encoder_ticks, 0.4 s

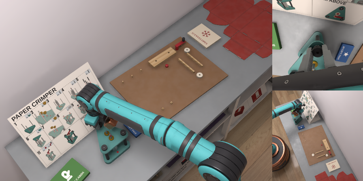R joints -34 5 96 0 78 168, 596 366 138, 0 0 -100, 72 -69 0, 24. Camera -152 376 1403, 55 -14 -82, -34 -94 -7
1656,2105,3144,2046,2938,3961,24

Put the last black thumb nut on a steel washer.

1657,2105,3144,2047,2940,3768,34
